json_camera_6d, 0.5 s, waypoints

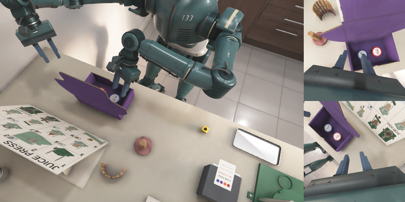R -385 -170 669, 15 69 71, -85 46 -27, 33. L -128 -44 680, -33 72 61, -68 -63 38, 42. Base. Camera 1604, 2 -44 -90
{"right": {"position": [-0.385, -0.170, 0.669], "rotation": [0.511, 0.560, -0.652, -0.847, 0.458, -0.271], "gripper": 0.033}, "left": {"position": [-0.128, -0.044, 0.680], "rotation": [-0.657, 0.284, -0.698, -0.676, -0.632, 0.379], "gripper": 0.042}, "base": [0.000, 0.000, 0.000]}

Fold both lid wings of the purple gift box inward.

{"right": {"position": [-0.363, -0.100, 0.633], "rotation": [0.861, 0.339, -0.378, -0.481, 0.782, -0.396], "gripper": 0.033}, "left": {"position": [-0.087, -0.027, 0.615], "rotation": [-0.925, -0.088, -0.369, -0.139, -0.827, 0.545], "gripper": 0.033}, "base": [0.000, 0.000, 0.000]}
